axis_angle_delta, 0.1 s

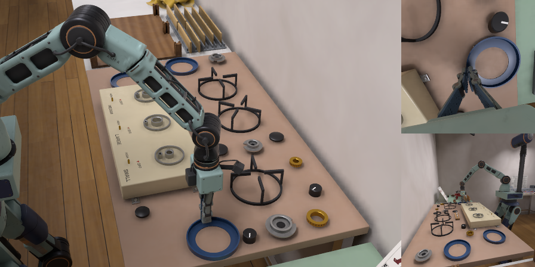R 561 -186 25, 0 0 -100, 1 -100 0, 3. Base. Camera 296 -1071 966, 22 78 -59, 96 -27 0

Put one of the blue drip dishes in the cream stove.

position: 0.0 0.2 1.3; rotation: -0.84 -0.53 0.11 0.1; gripper: 0.0
